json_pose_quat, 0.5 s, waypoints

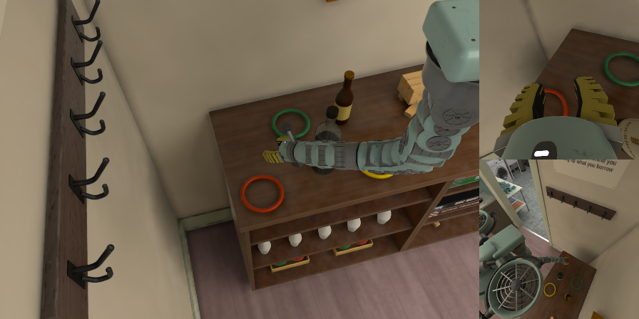R 539 -291 201, 58 -57 -58, -70 -71 0, 45. Camera 617 497 1262, 3 -58 -81, -100 4 -7
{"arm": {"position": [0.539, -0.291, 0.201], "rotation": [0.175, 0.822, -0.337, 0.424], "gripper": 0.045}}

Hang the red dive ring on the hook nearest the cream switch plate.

{"arm": {"position": [0.540, -0.291, 0.079], "gripper": 0.044}}
